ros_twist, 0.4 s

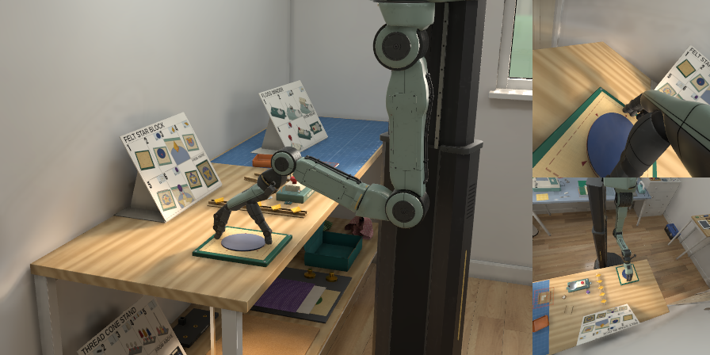R 224 -389 32, 1 1 -100, 31 -95 0, 115, tips 19 -22 142, 27 131 147, 5 134 145, -16 134 141. Base. Camera 1577 791 746, -75 -60 -29, -63 78 0

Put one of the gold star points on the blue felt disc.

twist: {linear: {x: 0.000, y: -0.001, z: 0.043}, angular: {x: 0.00, y: 0.00, z: 0.00}}
gripper: {position: 0.115}
thumb: {thumb_x: 0.000, thumb_y: 0.000, thumb_z: 0.000}
index: {index_x: 0.000, index_y: 0.006, index_z: -0.001}
middle: {middle_x: 0.000, middle_y: 0.000, middle_z: 0.000}
ring: {ring_x: 0.000, ring_y: 0.000, ring_z: 0.000}
cmd_vel: {linear: {x: 0.000, y: 0.000}, angular: {z: 0.000}}
